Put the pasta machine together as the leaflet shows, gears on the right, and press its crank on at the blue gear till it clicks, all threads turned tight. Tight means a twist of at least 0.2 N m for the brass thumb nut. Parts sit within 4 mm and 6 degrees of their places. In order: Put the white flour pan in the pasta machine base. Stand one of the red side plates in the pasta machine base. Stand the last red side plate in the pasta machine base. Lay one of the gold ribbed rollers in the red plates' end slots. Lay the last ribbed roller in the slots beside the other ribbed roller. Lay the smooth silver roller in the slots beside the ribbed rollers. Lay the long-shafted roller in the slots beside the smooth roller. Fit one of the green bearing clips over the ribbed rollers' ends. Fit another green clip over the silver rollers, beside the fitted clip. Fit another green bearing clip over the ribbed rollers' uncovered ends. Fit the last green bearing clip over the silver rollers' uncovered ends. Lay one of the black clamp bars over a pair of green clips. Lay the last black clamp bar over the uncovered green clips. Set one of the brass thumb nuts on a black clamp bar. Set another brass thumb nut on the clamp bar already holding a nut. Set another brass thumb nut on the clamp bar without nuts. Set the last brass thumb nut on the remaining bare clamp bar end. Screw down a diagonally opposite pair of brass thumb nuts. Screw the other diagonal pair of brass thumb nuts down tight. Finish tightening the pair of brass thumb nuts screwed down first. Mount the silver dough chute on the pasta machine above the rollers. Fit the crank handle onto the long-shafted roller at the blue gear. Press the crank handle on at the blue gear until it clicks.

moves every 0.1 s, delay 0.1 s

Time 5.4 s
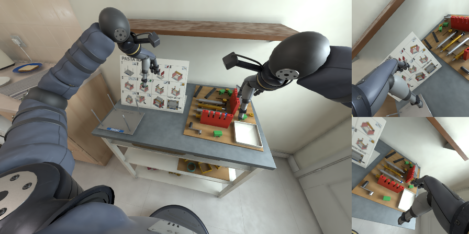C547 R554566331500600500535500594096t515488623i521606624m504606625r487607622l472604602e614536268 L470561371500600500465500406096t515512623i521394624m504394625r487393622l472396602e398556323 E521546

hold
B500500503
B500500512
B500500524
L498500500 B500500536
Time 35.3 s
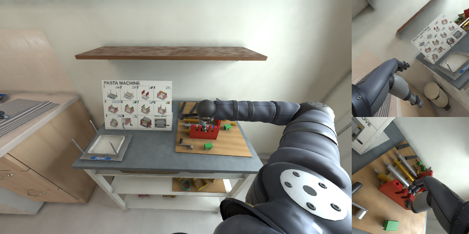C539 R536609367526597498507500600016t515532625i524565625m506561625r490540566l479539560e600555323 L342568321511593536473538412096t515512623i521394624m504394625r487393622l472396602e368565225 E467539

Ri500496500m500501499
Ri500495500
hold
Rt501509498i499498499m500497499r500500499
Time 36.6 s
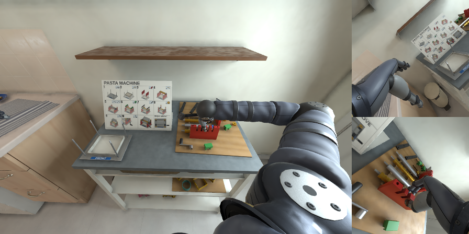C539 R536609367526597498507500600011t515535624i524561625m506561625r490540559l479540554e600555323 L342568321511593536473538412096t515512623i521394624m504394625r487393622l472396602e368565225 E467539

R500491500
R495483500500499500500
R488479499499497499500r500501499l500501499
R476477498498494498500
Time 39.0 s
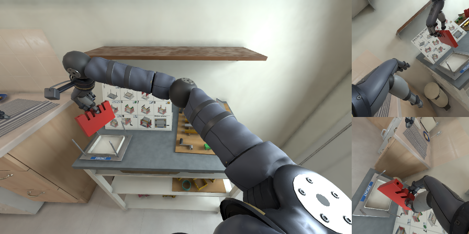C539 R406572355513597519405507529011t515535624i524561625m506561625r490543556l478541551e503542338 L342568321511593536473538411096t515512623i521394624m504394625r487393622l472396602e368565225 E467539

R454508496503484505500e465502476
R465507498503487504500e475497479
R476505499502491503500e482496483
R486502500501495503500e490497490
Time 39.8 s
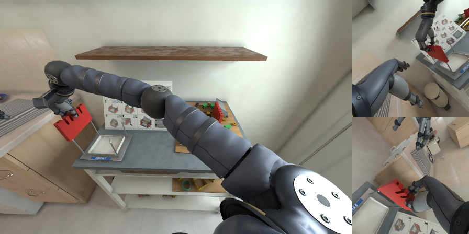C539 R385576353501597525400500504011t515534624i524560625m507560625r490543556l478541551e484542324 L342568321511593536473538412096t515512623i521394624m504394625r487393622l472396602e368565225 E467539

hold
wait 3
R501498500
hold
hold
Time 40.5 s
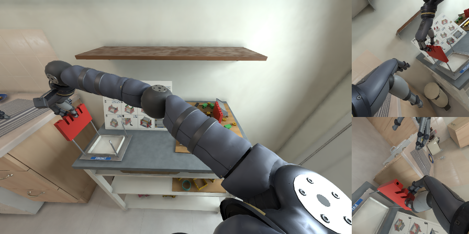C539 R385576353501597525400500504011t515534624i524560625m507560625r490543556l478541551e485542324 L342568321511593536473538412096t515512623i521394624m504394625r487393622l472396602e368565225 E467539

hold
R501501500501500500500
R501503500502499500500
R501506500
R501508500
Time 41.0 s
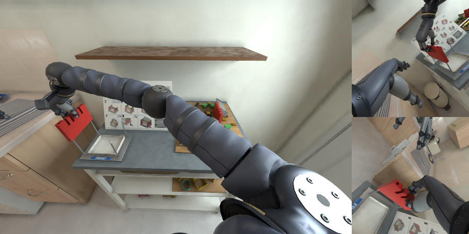C539 R385577353501596527400500503011t515534624i524560625m507560625r490543556l478541551e485542325 L342568321511593536473538412096t515512623i521394624m504394625r487393622l472396602e368565225 E467539

R501508500
R501506500
R501503499
R502501499
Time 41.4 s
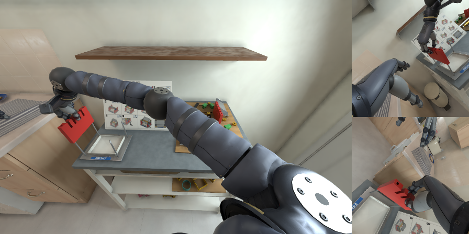C539 R385581353501596527400500504011t515534624i524560625m507560625r490543556l478541551e486544326 L342568321511593536473538412096t515512623i521394624m504394625r487393622l472396602e368565225 E467539

R501499500
R500499501
R498499500
R498500498
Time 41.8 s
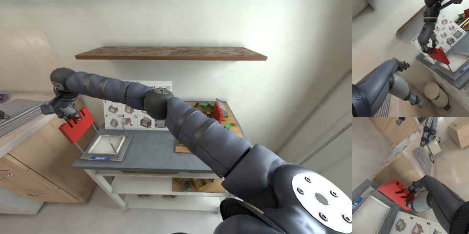C539 R385581354501596527400500504011t515534624i524560625m507560625r490543556l478541551e486545326 L342568321511593536473538412096t515512623i521394624m504394625r487393622l472396602e368565225 E467539

R500499497
R502499498
R503499500
R502500501
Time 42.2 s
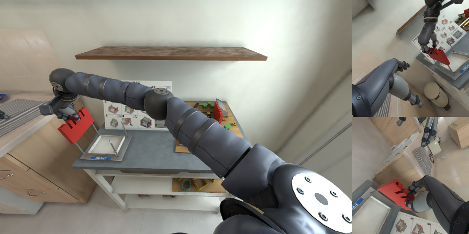C539 R385581353501596527400500503011t515534624i524560625m507560625r490543556l478541551e486545326 L342568321511593536473538412096t515512623i521394624m504394625r487393622l472396602e368565225 E467539

R500501501
R499501500
hold
R501499499
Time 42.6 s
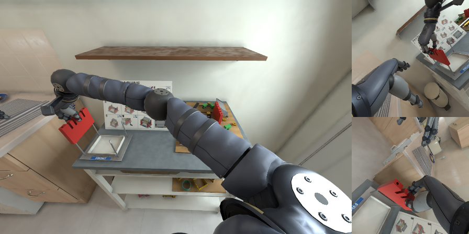C539 R385582353501596527400500503011t515534624i524560625m507560625r490543556l478541551e486545326 L342568321511593536473538412096t515512623i521394624m504394625r487393622l472396602e369565225 E467539

Ri499492497m499491495
hold
hold
R500504500
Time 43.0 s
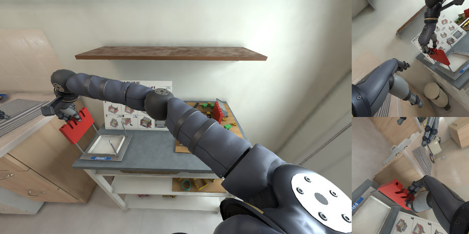C539 R385582353501596527400500503011t515534624i524560625m507560624r490543556l478541551e486545326 L342568321511593536473538412096t515512623i521394624m504394625r487393622l472396602e368565225 E467539

R500510500
R501517500
R501522500
R500526499
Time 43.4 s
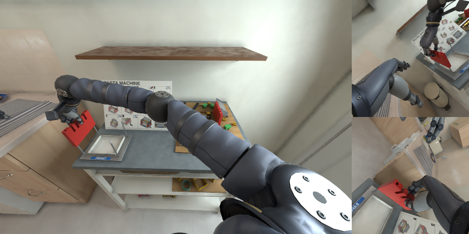C539 R385588353501596527400500503011t515534624i524560625m507560624r490543556l478541551e486548327 L342568321511593536473538412096t515512623i521394624m504394625r487393622l472396602e368565225 E467539

R500526499e502512502
R501526499e501512502
R501525500e501512501
R501524500e499513500
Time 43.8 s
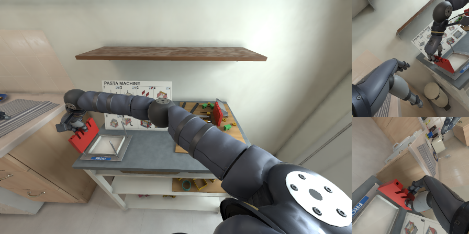C539 R385601353501596527400500503011t515534624i524560625m507560624r490543556l478541551e487555327 L342568321511593536473538412096t515512623i521394624m504394625r487393622l472396602e368565225 E467539

R501521500e500510500
R501514500
R501508500
R500503500
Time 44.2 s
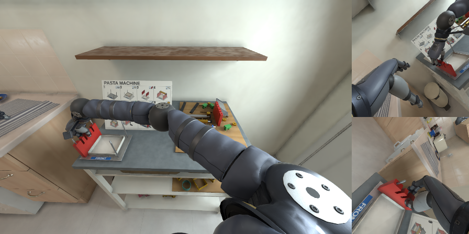C539 R385608353501596527400500504011t515534624i524560625m507560624r490543556l478541551e487558327 L342568321511593536473538412096t515512623i521394624m504394625r487393622l472396602e369565225 E467539

hold
hold
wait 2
R501500500499500500500t501512496i499495498m499493497
Rt500504499i500498500m500498499
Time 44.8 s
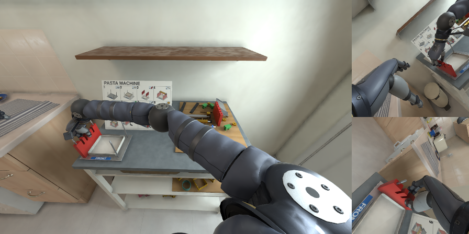C539 R385608353501596527400500504011t515534624i524560625m507560624r490543556l478541551e487559327 L342568321511593536473538412096t515512623i521394624m504394625r487393622l472396602e368565225 E467539

Rt500499500i500501500m500501500
R500499499501500500500t500498500i500502500m500502500
Rt500497500i500503500m500503500
Rt500496500i500504500m500504500
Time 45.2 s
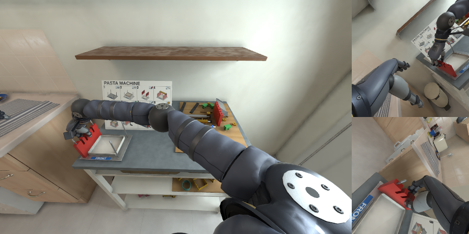C539 R385608353501596527400500504015t515533624i524562625m507562624r490543556l478541551e487559327 L342568321511593536473538412096t515512623i521394624m504394625r487393622l472396602e368565225 E467539

Rt500493500i500506500m500506500r500498504l500499502
Ri500504500m500504501r500499503l501498505
Rr500498506l500499504
R501499500r500500504
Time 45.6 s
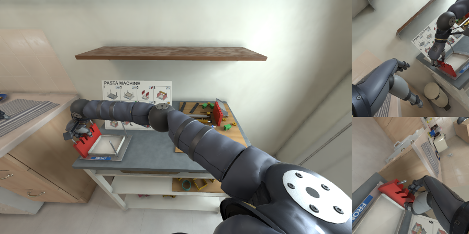C539 R385608353501596527400500503027t515526624i524568625m507568625r490542559l478540554e487559327 L342568321511593536473538412096t515512623i521394624m504394625r487393622l472396602e368565225 E467539

R501493498r500500504l500500502
R501485497t500497500i499503500m499503500r500500502
R504479497499499501500r500500502l501500502
R510477498497498501500i500502500r500500502
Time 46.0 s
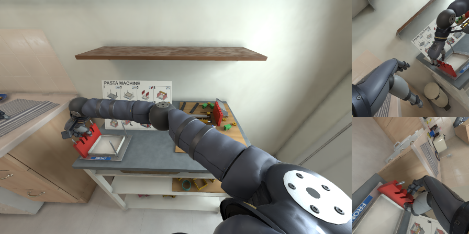C539 R385605352501596527400500503030t515524624i524569625m507569625r490541564l478540557e487557327 L342568321511593536473538412096t515512623i521394624m504394625r487393622l472396602e368565225 E467539

R522476506494497503500l500500502
R534477513491496504500r500499501
R547480520489495505500r500499501l500499501e550501530
R556484523488494506500e560507528
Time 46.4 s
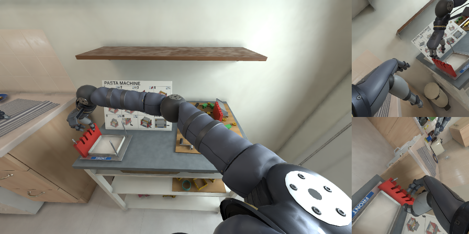C539 R394595354495598519400496499034t515522624i524571625m506571625r490541566l478540559e498555336 L342568321512593536473538412096t515512623i521394624m504394625r487393622l472396602e369565225 E467539

R561487524488495507500e561511524
R562490524489496507500l501500500e561514517
R563494523491496506500e559514511
R563496523492496505500
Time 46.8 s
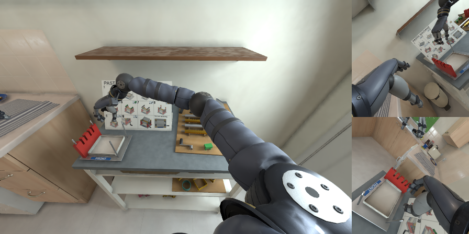C539 R418589364484599503401485494034t515522624i524571625m506571625r490540566l478539560e524559346 L342568321511593536473538412096t515512623i521394624m504394625r487393622l472396602e368565225 E467539

R564497522493497505500 L500500500
R564498521494498504500
R564498521495498504500e548507495
R564499521496499504500e547505492
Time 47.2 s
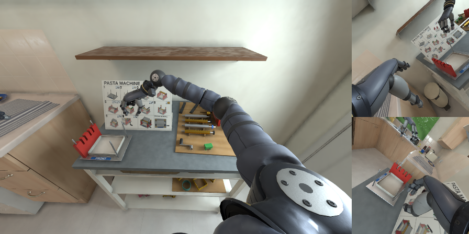C539 R445587373477597493403476492034t515522624i524571625m506571625r490540566l479539560e548564347 L342568321512593536473538412096t515512623i521394624m504394625r487393622l472396602e368565225 E467539

R564501521496499505500e544504490
R563501521496499505500
R563502522497500505500
R563503522497501505500
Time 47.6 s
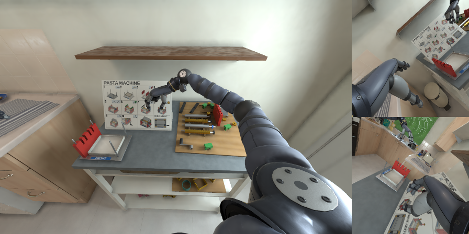C539 R472586381470594487405468492034t515522624i524571625m506571625r490540566l479539560e568566342 L342568321511593536473538412096t515512623i521394624m504394625r487393622l472396602e368565225 E467539

R563504521497501504500
R562505520498501503500e523497489
R562506520499502502500e519496491
R562507520500502500500e515495492
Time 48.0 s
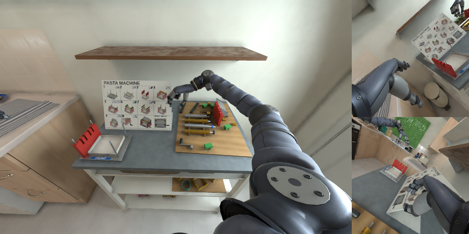C539 R500588391463592485408462494034t515522624i524571625m506571625r490540566l479539560e580566337 L342568321511593536473538412096t515512623i521394624m504394625r487393622l472396602e368565225 E467539

R561509519501502497500
R560510519502503494500
R559511518503504491500
R559512516504504487500
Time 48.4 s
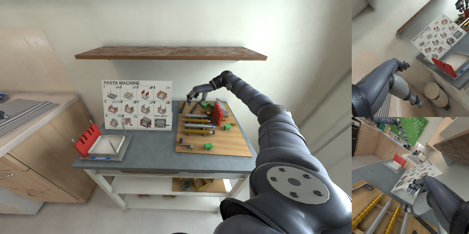C539 R530592400466593488406466498034t515522624i524571625m506571625r490540566l479539560e586564334 L342568321511593536473538412096t515512623i521394624m504394625r487393622l472396602e368565225 E467539

R558513516505504485500
R555513515505504484500
R548512513504504484500
R539511511503503486500
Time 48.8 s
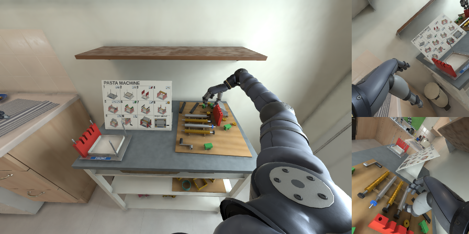C539 R553597406483598496401483502034t515522624i524571625m506571625r490540566l479539560e585561334 L342567321511593536473538412096t515512623i521394624m504394625r487393622l472396602e368565225 E467539

R528508508502502489500
R518505506502501492500
R508502503
R502501501
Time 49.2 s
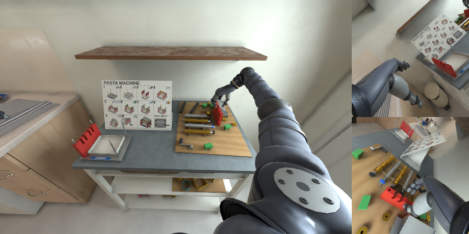C539 R567601410499600499400499505034t515522624i524571625m506571625r490540566l479539560e583559336 L342568321511593536473538412096t515512623i521394624m504394625r487393622l472396602e368565225 E467539

R500500500
hold
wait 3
R499500500
hold
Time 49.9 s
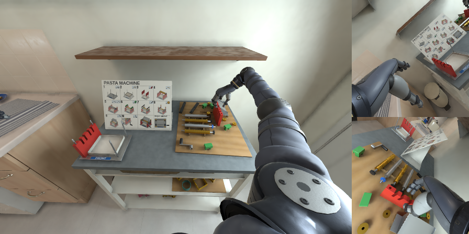C539 R567601410500600500400500505034t515522624i524571625m506571625r490540566l479539560e583559336 L342568321511593536473538412096t515512623i521394624m504394625r487393622l472396602e368565225 E467539

hold
hold
R499507501
R499515501t500504500i500496500m500496500e500502498
R499518501t500505500i500495500m500495500
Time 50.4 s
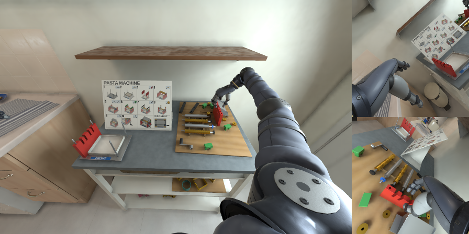C539 R567602411500600500400500505034t515522624i524571625m506571625r490540566l479539560e583559336 L342567321511593536473538412096t515512623i521394624m504394625r487393622l472396602e368565225 E467539

R500515500i500495500m500495500
R500509500t500504500i500495500m500495500
Rt500504500i500495500m500495500
Rt500504500i500495500m500495500
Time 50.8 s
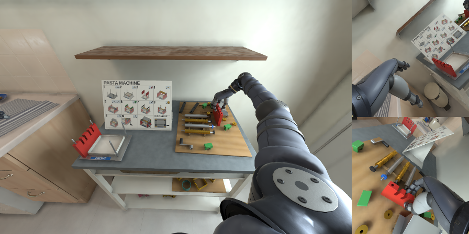C539 R567608411500600500400500505023t515528624i524565625m506565625r490540566l479539560e582561336 L342567321511593536473538412096t515512623i521394624m504394625r487393622l472396602e368565225 E467539

R500500499t500504500i500495500m500495500
Rt500504500i500495500m500495500
Rt500499500i500499500m500497500
R500500500t501506498i499497499m500498498r500500499
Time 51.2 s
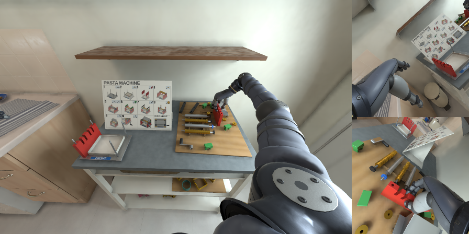C539 R567608411500600500400500505014t515531625i524560626m506560626r490540566l479539560e583561336 L342567321511593536473538412096t515512623i521394624m504394625r487393622l472396602e368565225 E467539

Rt501514496i499495498m500496497r500500497l500500498
Rt502519494i498493497m500493496l501500497
Rt502517495i498492497r500500497
R500499500i498491497m500492497r500500497l501501497
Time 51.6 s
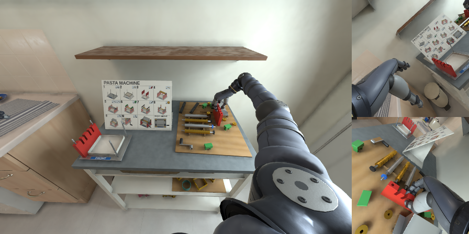C539 R567609411500600500400500505012t515533624i524559625m506559625r490540564l479539558e583561336 L342568321511593536473538412096t515512623i521394624m504394625r487393622l472396602e368565225 E467539

R500493500i499491497r500500497
R499485499500501501500r500500497l500500498
R496476496499500507500r500501497l500500498
R492470493497499513500
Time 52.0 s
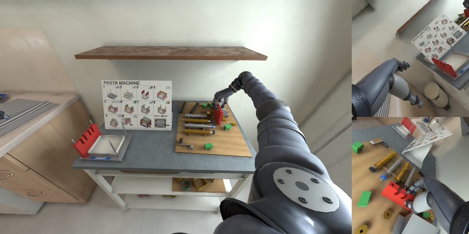C539 R567606410499600499400499505011t515533624i524559625m507559625r490540560l479540555e583560336 L342568321511593536473538411096t515512623i521394624m504394625r487393622l472396602e368565225 E467539

R485470489494499519500r500501498l500501498
R477473485492499521500
R468480482490498518500
R459486478490497513500r500501498l500501499
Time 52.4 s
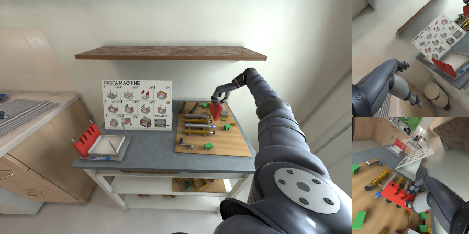C539 R559594406474596492403475505011t515533624i524559625m507559625r490541558l479541552e583559336 L342568321511593536473538412096t515512623i521394624m504394625r487393622l472396602e368565225 E467539

R451492475491496507500
R446496473492496501500e512505491
R443498472494496497500r499501499e507501496
R442499471495496495500e502501498
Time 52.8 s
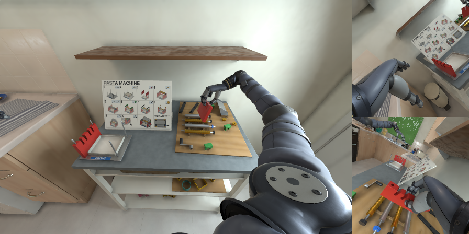C539 R538590395465591477406465504011t515533624i524559625m507559625r490542556l478541551e588564332 L342568321511593536473538412096t515512623i521394624m504394625r487393622l472396602e368565225 E467539

R442498471497497494500e499500500
R443496471499499494500
R444493470500500494500
R444491469502500494500
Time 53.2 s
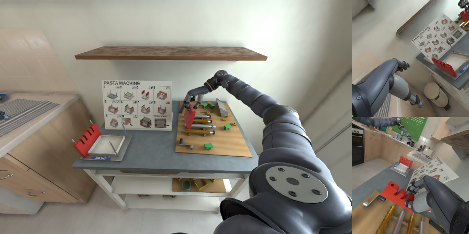C539 R514589383474592471404474501011t515533624i524559625m507559625r490543556l478542551e588564332 L342568321511593536473538412096t515512623i521394624m504394625r487393622l472396602e368565225 E467539

R444489470503501494500
R444487471504501494500
R444485473505501494500e472495516
R443484474505501494500e465491518
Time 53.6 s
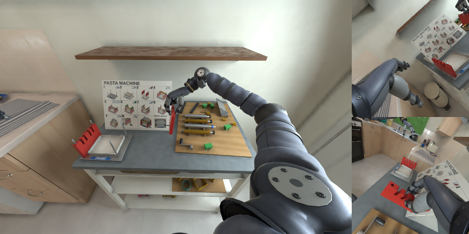C539 R487585368485596476401485501011t515533624i524559625m507559625r490543556l478542551e578563339 L342568321511593536473538412096t515512623i521394624m504394625r487393622l472396602e368565225 E467539

R443484476505501494500
R442485478505502494500
R441487481506502494500
R440489483507501495500
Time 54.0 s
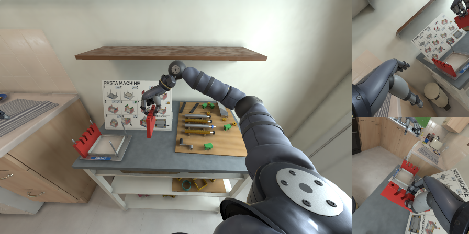C539 R462579359494598483400495502011t515533624i524559625m507559625r490543556l478542551e557559346 L342568321511593536473538412096t515512623i521394624m504394625r487393622l472396602e368565225 E467539

R441492485507501497500e444484507
R443495488507501498500e449484502
R451497491507501499500
R460498494506501500500
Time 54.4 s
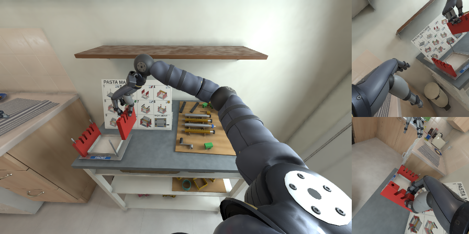C539 R437575353500600494400500503011t515533624i524559625m507559625r490543556l478542551e534552347 L342567321511593536473538412096t515512623i521394624m504394625r487393622l472396602e369564225 E467539

R472499496504501500500
R481499498503500500500
R491500499
hold
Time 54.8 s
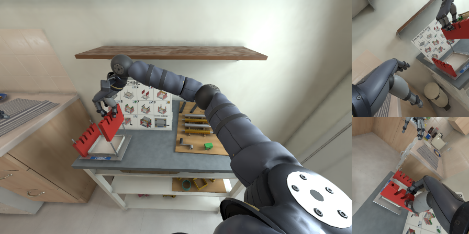C539 R426575352501600499400501504011t515533624i524559625m507559625r490543556l478542551e525551346 L342567321511593536473538412096t515512623i521394624m504394625r487393622l472396602e369565225 E467539

hold
hold
hold
hold
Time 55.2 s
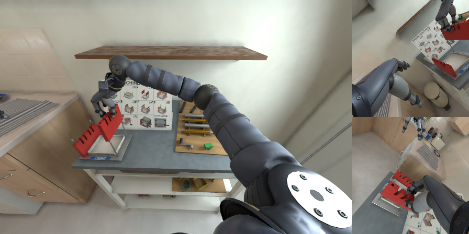C539 R425575352500600499400500504011t515533624i524559625m507559625r490543556l478542551e525551346 L342567321511593536473538412096t515512623i521394624m504394625r487393622l472396602e368565225 E467539

hold
hold
R501499499
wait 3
R501500500501501501500
R501503499
R501506499
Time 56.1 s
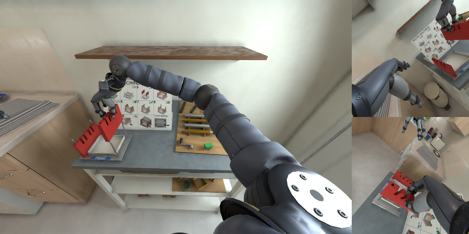C539 R426576352500600500400500504011t515533624i524559625m507559625r490543556l478542551e526551346 L342567321511593536473538412096t515512623i521394624m504394625r487393622l472396602e368565225 E467539

R501508500
R500508500
R500506500
R501503499
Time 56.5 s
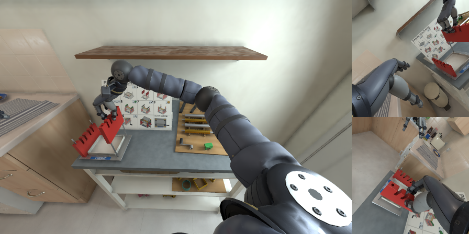C539 R426579352499600500400499505011t515533624i524559625m507559625r490543556l478542551e526553346 L342567321511593536473538412096t515512623i521394624m504394625r487393622l472396602e368565225 E467539

R502501500
R501500501
R500500501
R499500500
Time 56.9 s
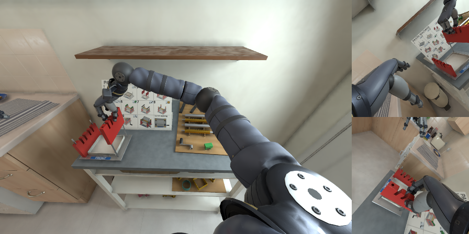C539 R426580352499600500400499505011t515533624i524559625m507559625r490543556l478542551e527554346 L342567321511593536473538412096t515512623i521394624m504394625r487393622l472396602e368565225 E467539

R498500499
R499500498t503516494i499492497m499491496
R501500498
R502499499
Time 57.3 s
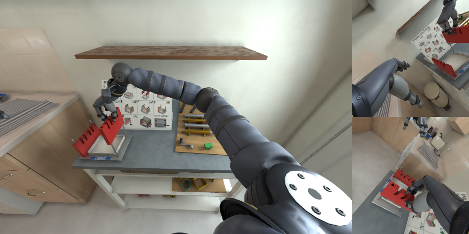C539 R425581352499600500400499505011t515533624i524559625m507559625r490543556l478542551e526554346 L342567321511593536473538412096t515512623i521394624m504394625r487393622l472396602e368565225 E467539

R502499500
R501501500
R500502500
hold
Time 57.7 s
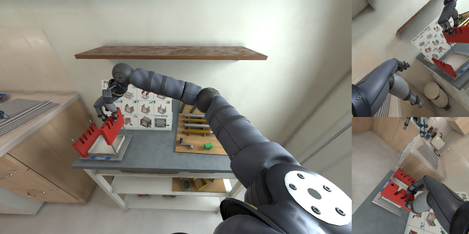C539 R426581352499600500400499505011t516533624i525559625m507559625r490543556l478542551e527554346 L342567321511593536473538412096t515512623i521394624m504394625r487393622l472396602e368565225 E467539

hold
hold
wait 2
R500504500
R499509501500499500500
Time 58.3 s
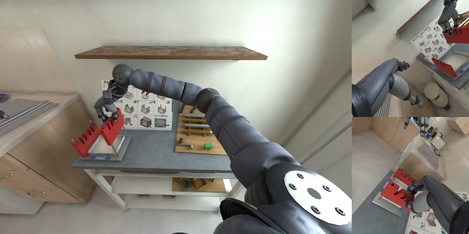C539 R426582352499600500400499505011t516533624i525559625m507559625r490543556l478542551e527555346 L342567321511593536473538412096t515512623i521394624m504394625r487393622l472396602e368565225 E467539

R500517500
R500522500
R501525500
R500525500e503511499
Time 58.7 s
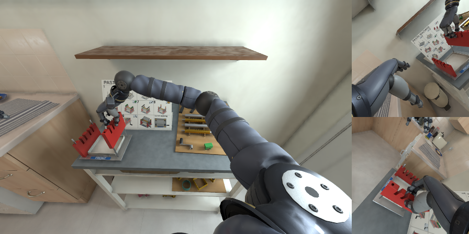C539 R426589352499600500400499504011t516533624i525559625m507559625r490543556l478542551e527558346 L342567321511593536473538412096t515512623i521394624m504394625r487393622l472396602e368565225 E467539

R500526499e503511499
R500526499e503511499
R501525499
R500520500
